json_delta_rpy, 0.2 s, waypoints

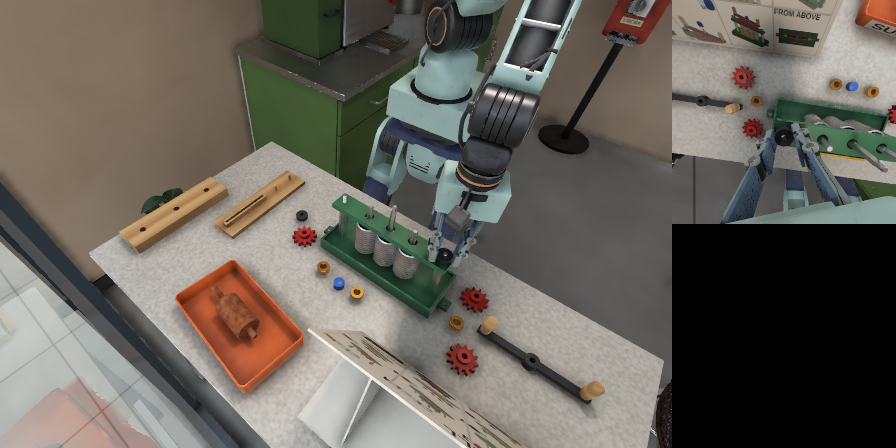R 409 215 153, 0 0 -100, 36 -93 0, 28. Base. Camera 857 280 671, -55 -38 -75, -60 80 2

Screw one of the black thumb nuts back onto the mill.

{"arm": {"position": {"x": 0.0, "y": 0.0, "z": 1.0}, "rotation": {"roll": 0.0, "pitch": 0.0, "yaw": 0.1}, "grip": 0.29}}
